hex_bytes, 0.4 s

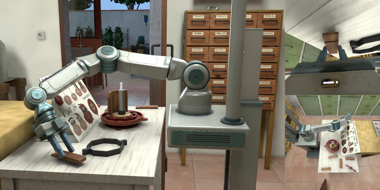R -270 420 1014, 54 79 -29, 49 -1 87, 37. Base. Camera 456, 0 21 98, 100 0 0

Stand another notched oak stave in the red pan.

6E48CA61B98BA18A38C1A800800800
